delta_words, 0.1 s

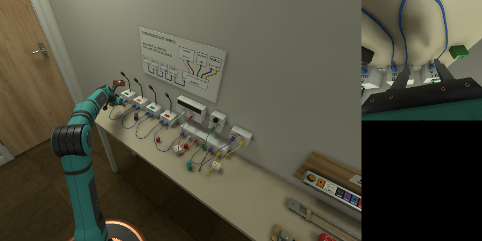R -427 807 1095, 17 82 55, -96 0 29, 63. Base. Camera 880, 3 65 76, 100 -5 0

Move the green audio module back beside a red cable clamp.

R left 62 away 41 cw 7 B500500500
